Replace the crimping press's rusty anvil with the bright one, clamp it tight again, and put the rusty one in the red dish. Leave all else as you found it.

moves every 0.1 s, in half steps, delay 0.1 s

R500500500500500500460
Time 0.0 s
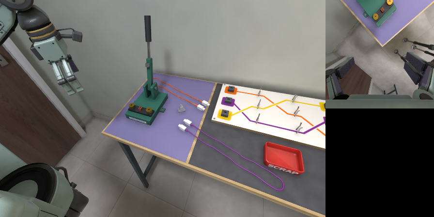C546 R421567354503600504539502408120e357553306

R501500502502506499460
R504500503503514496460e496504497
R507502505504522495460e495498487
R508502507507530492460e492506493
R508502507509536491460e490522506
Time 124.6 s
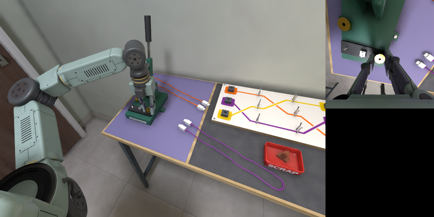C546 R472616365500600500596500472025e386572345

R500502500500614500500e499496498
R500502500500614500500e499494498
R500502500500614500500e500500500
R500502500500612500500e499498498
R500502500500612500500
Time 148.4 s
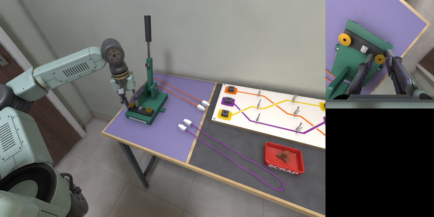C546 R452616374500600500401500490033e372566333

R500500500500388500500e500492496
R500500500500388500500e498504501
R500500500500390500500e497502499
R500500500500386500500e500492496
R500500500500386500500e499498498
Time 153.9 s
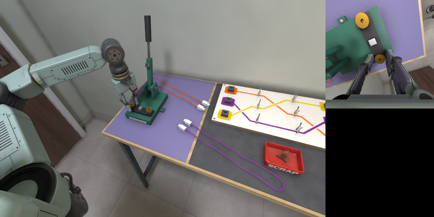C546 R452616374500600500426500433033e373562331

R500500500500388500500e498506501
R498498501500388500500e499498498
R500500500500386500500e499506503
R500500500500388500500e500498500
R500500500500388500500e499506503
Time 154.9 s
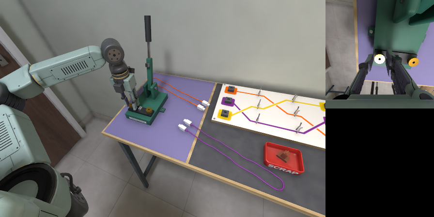C546 R452616374500600500598500479033e373563331

R500500500500386500500e498504501
R500500500500388500500e500500500
R500500500500388500500e501504502
R500500500500386500500e500500500
R500500500500402500467
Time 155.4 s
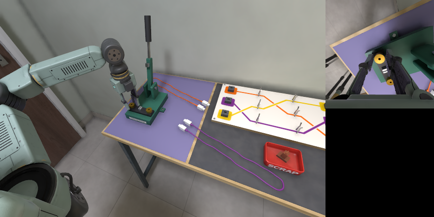C546 R452616374500600500567500574033e372563332

R500500500500482500500
R500500500500564500500e498528513
R501500502500604500500
R501500502500612500500
R501500502500616500500
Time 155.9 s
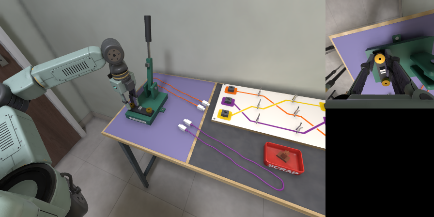C546 R452616374500600500561500579026e372566333

R501500502500614500500
R501500502500614500500e499510503
R501500502500614500500
R501500502500614500500e501492497
R501500502500614500500
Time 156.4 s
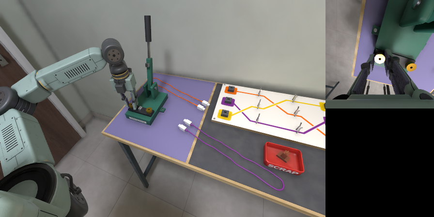C546 R452616374500600500597500476025e372572335

R500500500500616500500e499496498
R500500500500614500500e498494497
R500500500500614500500
R500500500500612500500e503498501
R500500500500614500500
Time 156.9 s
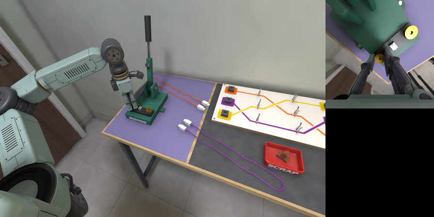C546 R452616374500600500538500407025e372572335

R500500500500614500500e502494499
R500500500500614500500e502494499
R500500500500612500500e501504502
R500500500500614500500e502496499
R500502500500612500500
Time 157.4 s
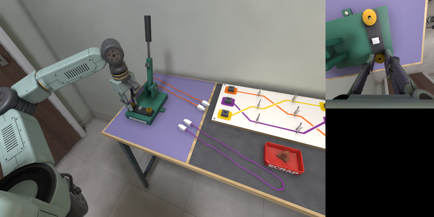C546 R452616374500600500431500428025e372572335

R500502500500612500500e501502502
R500502500500614500500e502494499
R500502500500612500500e503498501
R500502500500604500500e502494499
R500502500500564500500
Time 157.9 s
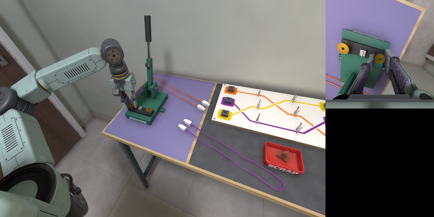C546 R452616374500600500403500525025e372572335

R500502500500524500500
hold
hold
R500500500500452500510
R500500500500406500508
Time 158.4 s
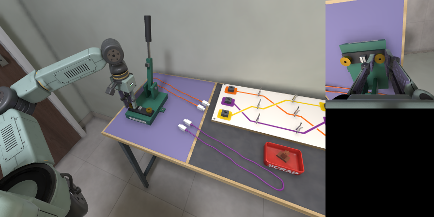C546 R452616374500600500415500552025e372571335

R500500500500386500500e505456484
R500500500500388500500
R500500500500388500500e502478492
R500500500500388500500e501494497
R500500500500390500500e501502502
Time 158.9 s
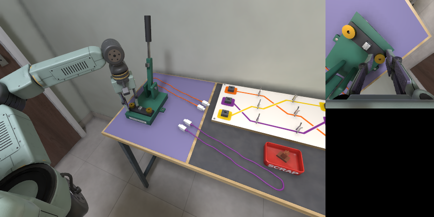C546 R452616374500600500405500468033e372563332

R500498500500388500500e500500500
R500498500500388500500e499504503
R500500500500388500500e500502500
R500500500500386500500e498504501
R500500500500386500500e500500500
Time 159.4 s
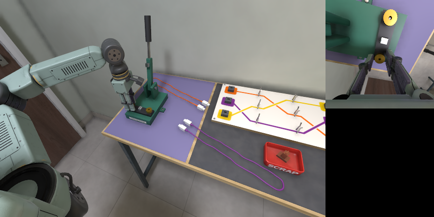C546 R452616374500600500489500401033e373563332

R500500500500388500500e501492497
R500502500500390500500e500500500
R500500500500386500500e499498498
R500500500500386500500e501504502
R500500500500386500500e500500500
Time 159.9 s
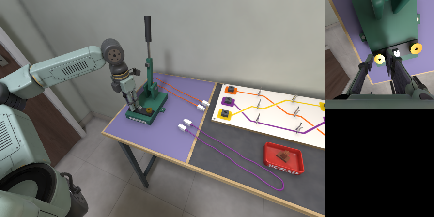C546 R452616374500600500581500441033e372563332

R500500500500388500500e498504501
R500500500500388500500
R500500500500388500500e500500500
R500498500501388502500e500500500
R500500500500386500500e500510504
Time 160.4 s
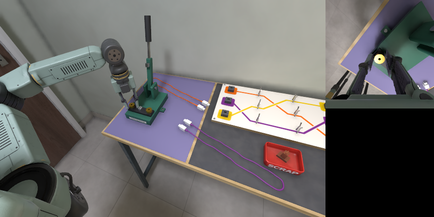C546 R452616374500600500592500540033e372562331

R500500500500388500500e502496499
R500500500500402500467e501494497
R500500500500480500500
R500500500500564500500e496534514
R500500500500604500500
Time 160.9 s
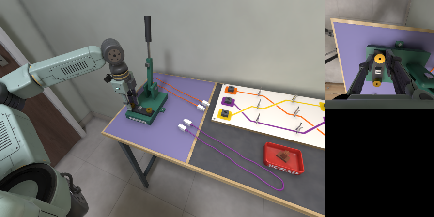C546 R452616374500600500533500594031e372563331

R501500502500612500500
R501500502500612500500
R501500502500612500500e499520507
R501500502500614500500e499508503
R501500502500612500500e502506503
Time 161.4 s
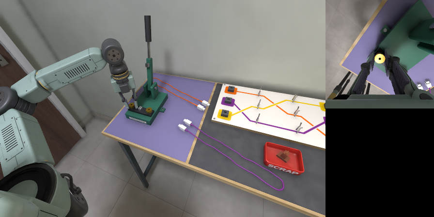C546 R452616374500600500599500517025e372572335

R501502502500614500500e499496498
R501502502500612500500
R501502502500612500500e501492497
R501502502500612500500
R501502502500614500500e499496498
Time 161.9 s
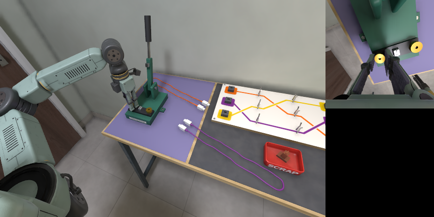C546 R452616374500600500572500431025e372572335

R503502501500614500500e499494498
R503502501500614500500
R502502499500614500500e500500500
R502502499500612500500e499498498
R502502499500612500500e502496499
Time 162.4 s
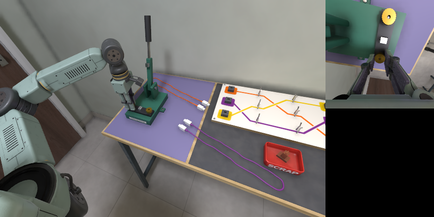C546 R452616374500600500465500406025e372572335

R502502499500612500500e499498498
R502502499498612501500e501502502
R500502500498612501500e503496501
R500502500500614500500
R500502500500612500500e500502500
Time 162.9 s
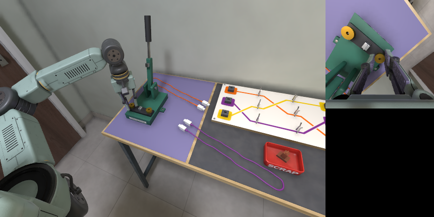C546 R452616374500600500402500483025e372572335

R500502500500608500500e501492497
R500502500500568500500
hold
hold
hold
